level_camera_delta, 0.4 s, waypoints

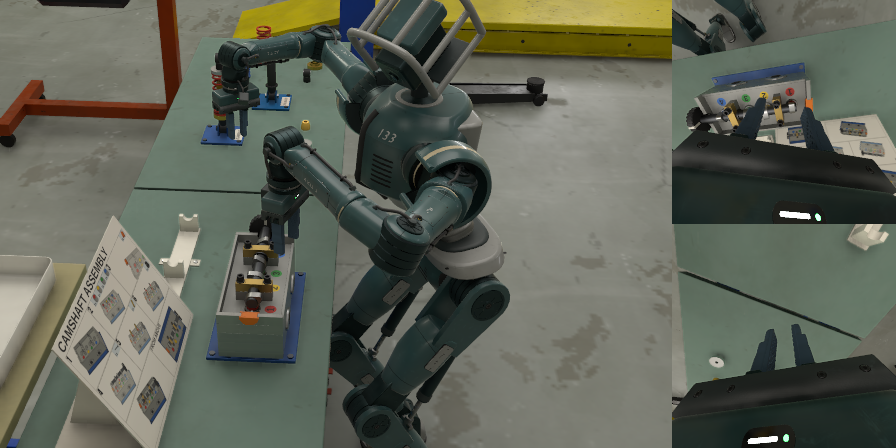R -231 1038 1999, 0 100 0, -85 0 -53, 22. L -77 968 1414, 1 100 0, -41 0 -91, 50. Base. Camera 1229, 1 55 84, 100 -2 0

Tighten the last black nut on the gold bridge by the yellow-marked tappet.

done
